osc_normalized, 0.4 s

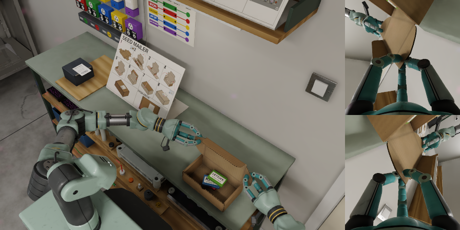R 573 -142 140, 45 88 -12, -40 32 86, 0, tips 0 -6 145, 8 5 147, -5 2 144. L 586 107 140, 38 -92 -12, 43 29 -86, 0, tips 0 4 146, 9 -6 145, -5 -4 146. Base. Camera -70 -348 1106, 51 46 -72, 67 -74 0

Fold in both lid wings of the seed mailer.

[-0.039, 0.032, -0.004, 0.123, -0.089, -0.338, 0.43, 0.000, 0.000, 0.000, 0.000, 0.000, 0.000, 0.000, 0.000, 0.000, -0.052, -0.022, -0.005, -0.121, -0.070, 0.364, 0.44, 0.000, 0.000, 0.000, 0.005, 0.002, 0.006, 0.000, 0.000, 0.000, 0.000, 0.000, 0.000]
